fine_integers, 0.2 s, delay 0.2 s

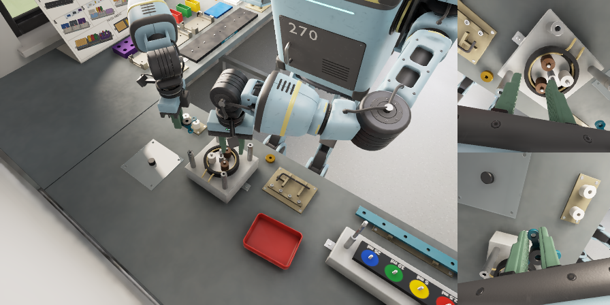R 491 -228 130, 0 0 -100, -87 -49 0, 16. L 483 -35 136, -1 0 -100, 46 -89 -1, 36. Base. Camera 872 272 781, -46 -38 -80, -60 80 -3
49118,-22776,13043,27067,-15922,-2,1581,48258,-3463,13625,-30482,-7386,98,3625,0,0,0

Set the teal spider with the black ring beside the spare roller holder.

49130,-26281,5850,27057,-15925,37,0,50655,-4544,13249,-30060,-9266,-17,3625,16,2,1
